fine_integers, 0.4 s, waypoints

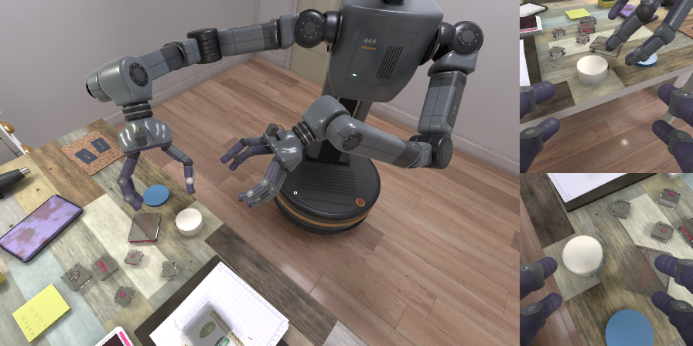R 678 -530 82, 51 32 -80, 51 -86 -2, 102, tips 22 -61 176, 22 61 176, -22 61 176, -22 -61 176. L 606 -362 84, 46 -73 -50, -84 -54 0, 108, tips 22 63 176, 22 -64 176, -22 -63 176, -22 63 176. Camera 1015 -267 609, -64 -7 -77, -15 99 4
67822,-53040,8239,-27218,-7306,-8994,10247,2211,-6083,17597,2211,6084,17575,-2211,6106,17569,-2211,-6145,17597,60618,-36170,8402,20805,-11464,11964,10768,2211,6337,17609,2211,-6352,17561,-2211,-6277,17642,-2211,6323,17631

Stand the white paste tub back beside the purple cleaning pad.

69694,-48681,8271,-25332,-9842,-9414,7212,2211,-4456,17501,2211,3639,17474,-2211,3667,17464,-2211,-3719,17496,60612,-36180,8398,20801,-11465,11964,10767,2211,6315,17603,2211,-6413,17570,-2211,-6317,17638,-2211,6319,17609
